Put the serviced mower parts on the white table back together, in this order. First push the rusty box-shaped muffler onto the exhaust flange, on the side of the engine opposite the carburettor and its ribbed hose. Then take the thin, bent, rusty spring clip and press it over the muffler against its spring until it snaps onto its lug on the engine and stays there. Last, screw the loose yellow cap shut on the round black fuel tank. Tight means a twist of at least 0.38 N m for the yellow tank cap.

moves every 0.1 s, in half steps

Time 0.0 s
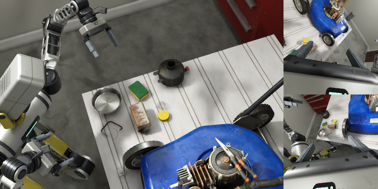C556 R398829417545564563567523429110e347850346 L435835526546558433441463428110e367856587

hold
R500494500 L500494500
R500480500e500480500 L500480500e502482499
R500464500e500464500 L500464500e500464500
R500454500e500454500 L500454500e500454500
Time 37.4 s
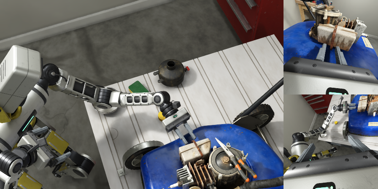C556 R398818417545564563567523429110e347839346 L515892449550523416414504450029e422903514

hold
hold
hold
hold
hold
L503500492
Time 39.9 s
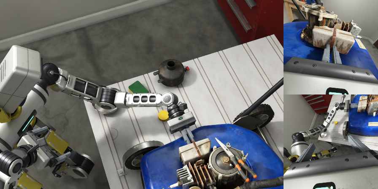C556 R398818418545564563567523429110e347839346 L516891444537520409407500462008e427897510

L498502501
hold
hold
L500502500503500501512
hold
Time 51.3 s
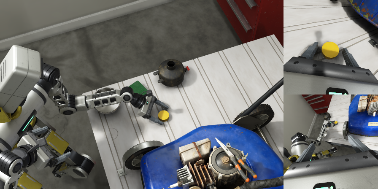C556 R398818417545564563567523429110e347839346 L490950515580554474468501405080e374924522

L502506499
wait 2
L500500500500500500460
L500500500500500500460
L500500500500500500460
L500500500500500500490
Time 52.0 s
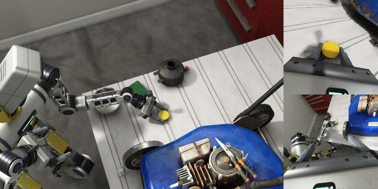C556 R398818417545564563567523429110e347839346 L490951515580554474468501405052e374924522

L500500500500500500490
L500500500500500500490
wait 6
L498472501500498500500
L499442507500494500500
L500422522500484500500
L500416536500472500500e519502427
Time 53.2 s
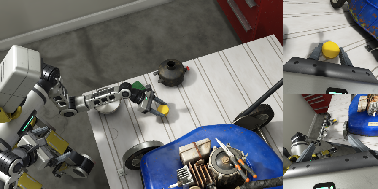C556 R398818418545564562567523429110e347839346 L490936519582554483479501402052e376925514

L498418546500464500500e531498406
L498424550500462500500e538490411
L497434560500462500500e544484422
L495446570500462500500e550480430
L494464581501462502500e545482457
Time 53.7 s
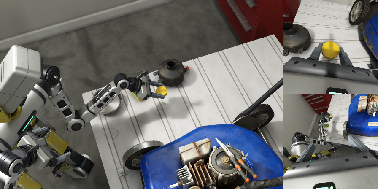C556 R398818417545564563567523429110e347839346 L489920534584554509511500401052e385922497

L492474591501462502500e544480471
L490482599500460500500e549478473
L489488602500462500500e555472472
L490490604500462500500e563466477
L491490597502464499500e567460477
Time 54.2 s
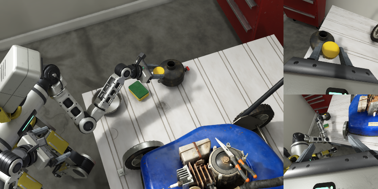C556 R398818418545564563567523429110e347839346 L486916560576554537544500410052e399915491

L492494560503478501500e546472484
L497498520501492502500
L499500503500498500500
hold
L502500499
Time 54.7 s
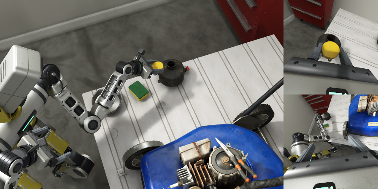C556 R398818417545564563567523429110e347839346 L486916566573554542550500413052e405911488

L508500503500498500500
L536504522500490500500e545466491
L566510543500480500500e583432487
L569512544500478500500e587422490
L556510535502482499500e569428494
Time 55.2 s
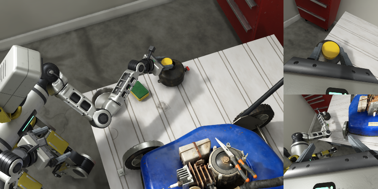C556 R398818418545564563567523429110e347839346 L498918573567554551561500421052e418900487

L536514522502488499500e547448499
L522520512500494500500e524472503
L509522504e508490503
L502518504500498500500e503496501
L500514500e502498499
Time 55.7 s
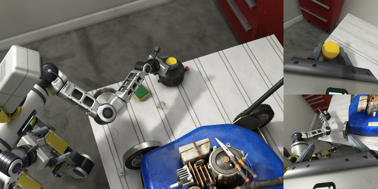C556 R398818417545564563567523429110e347839346 L502921576565553555564500424052e425893487

hold
hold
L502512499
L504508498
L503508501
L504508503
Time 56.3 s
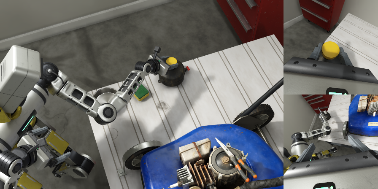C556 R398818417545564563567523429110e347839346 L502921576564554555565500424052e425892487

L500508504
L497508504
L494508501
L493508499
L496500497
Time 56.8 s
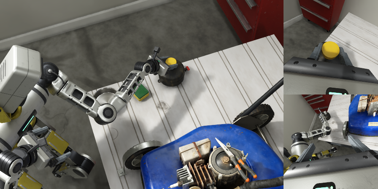C556 R398818418545564563567523429110e347839346 L502922576564554554564500424052e425893487

L498498496
L502500495
L504500496
L504504498
L501506502
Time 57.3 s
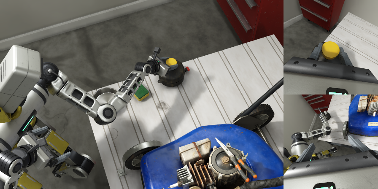C556 R398818418545564563567523429110e347839346 L502922575564554554564500424052e425892486

hold
hold
hold
L501510502500504500500
L501520502500508500500
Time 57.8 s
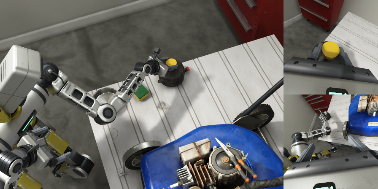C556 R398818417545564563567523429110e347839346 L502924576565554553563500422052e424893487

L502516499500522500500
L501514497498538501500
L501514497498550501500
L500514496498554501500
L500514496499554503500
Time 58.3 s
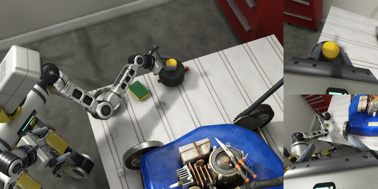C556 R398818417545564563567523429110e347839346 L502924575581553525529500404052e419904499

L500514496499554503500
L500514496499556503500e488516587
L500514496499556503500
L500514496499554503500
L500514496499554503500
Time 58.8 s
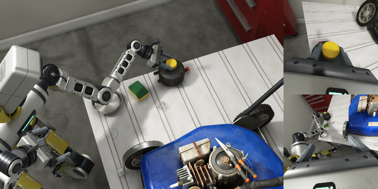C556 R398818417545564563567523429110e347839346 L503924574583553483480501402052e418906521

L500514496501554502500
L499514494501556502500
L497514495501556502500
L497514495501550502500
L496514497501532502500
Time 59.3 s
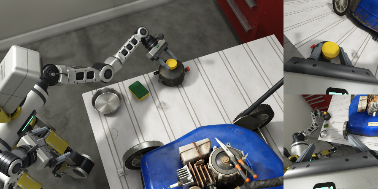C556 R398818417545564563567523429110e347839346 L502924573567553448438501422052e420894544

hold
hold
hold
L499508498502500504515
L499506498502498504500
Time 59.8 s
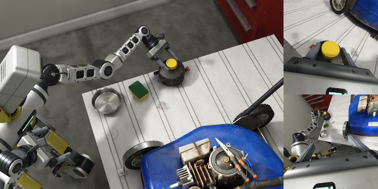C556 R398818418545564563567523429110e347839346 L502925573565554446436500423067e420892547

L503498501500478500500
L502494504500458500500
L501498502500444500500
L503500505500434500500
L503500505500426500500
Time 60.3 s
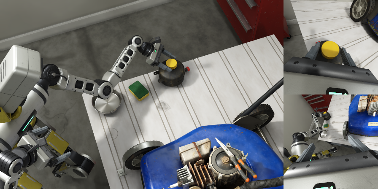C556 R398818418545564563567523429110e347839346 L503924574582554481477500403067e418905528

L501498506500424500500
L501500506500424500500
L501500506500424500500
L501500506501424502500
L498500505501426502500
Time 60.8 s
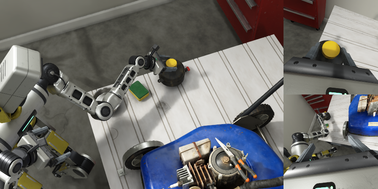C556 R398818417545564562567523429110e347839346 L502924575575555538545500411067e419904499

L498498505502432499500e543420413
L501498502502454499500
L504498498501476502500e529444469
L501500502501486502500
L502500499500488500500e520460486
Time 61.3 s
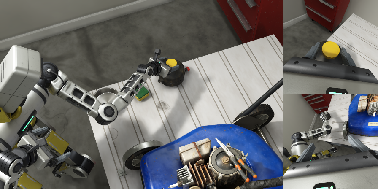C556 R398818417545564563567523429110e347839346 L502924576559554560571500430067e426889485

L500500500500486500500
L500500500500486500500
L500500500501488502500e520456495
L498500501501488502500
L498500501500488500500e522446500
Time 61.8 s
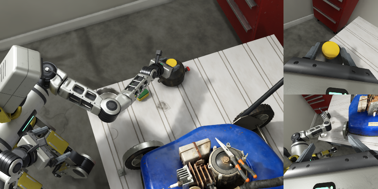C556 R398818418545564563567523429110e347839346 L501924576551554567579501439067e431878483

L491500513500484500500e530428512
L484500526502480504500e545384540
Re501500502 L497500504500486500500e547350566
L518498478498492496500
L512498480499486498500e514412567
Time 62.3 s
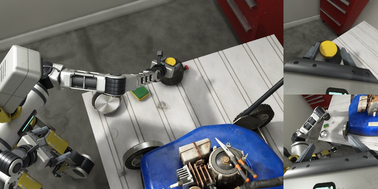C556 R398818417545564563567523429110e347839346 L502924576543553573586500450067e441849495

L498500496498476501500e507458555
L496502500498474501500
L496502502499476503500e504496534
L496500502501476502500e504512516
L496500502500468500500e503528505
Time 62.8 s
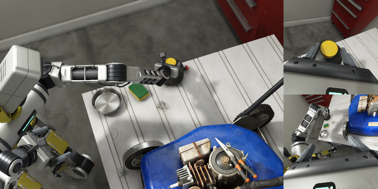C556 R398818418545564563567523429110e347839346 L501924576521554582597500475067e443846505

L496500502500456500500
L496502502500450500500
L496504500498464501500
L498502496
L499500498500496500500
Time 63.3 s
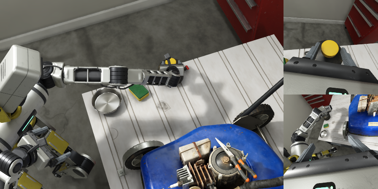C556 R398818417545564563567523429110e347839346 L500924576500554584600501500067e443855510

hold
hold
L501498502502502499460
L500498500502502499460
L502500499500500500490
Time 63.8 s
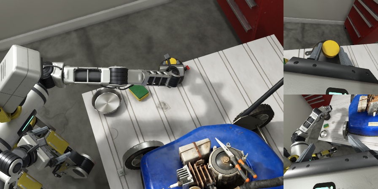C556 R398818418545564563567523429110e347839346 L500924576500554584600500500052e443855509

L502500499500500500490
L500500500500500500490
hold
hold
hold
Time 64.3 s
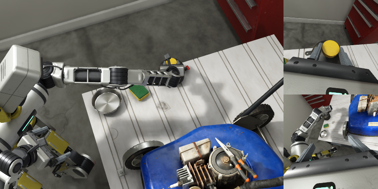C556 R398818418545564563567523429110e347839346 L500924576500554584600500500052e443855509

hold
L500506500500502500500
L500512500500508500500e500502487
L502514499498524501500e497492454
L504514500498540501500e493478438
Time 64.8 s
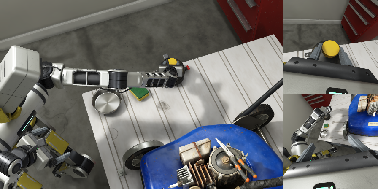C556 R397818417545564563567523429110e347839346 L501924576510553584599500488052e443854505

L506514499498552501500e491478437
L504514498498554501500
L501514497498556501500
L501514497498556501500
L501514497499554503500
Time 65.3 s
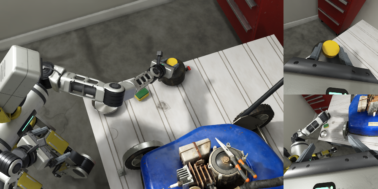C556 R398818417545564563567523429110e347839346 L502924576550553569581500441052e439858488

L501516497497554504500
L502516495497556504500
L502516495499556503500
L501516493499556503500
L502516495499556503500
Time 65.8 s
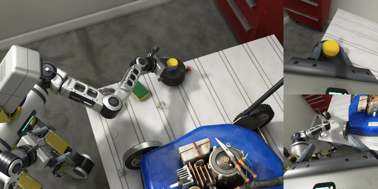C556 R398818417545564563567523429110e347839346 L502924575577553536542500409052e433881489

L502516495499556503500
L501516493499558503500
L501516493499558503500
L501516493500556504500
L500516491500556504500
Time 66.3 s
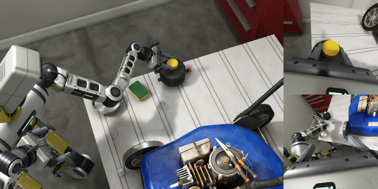C556 R398818417545564563567523429110e347839346 L503924574585553494493500400052e432889508

L500516491500558504500
L500516491502558504500
L498516492502558504500
L497514490502556504500
L495514491502554504500
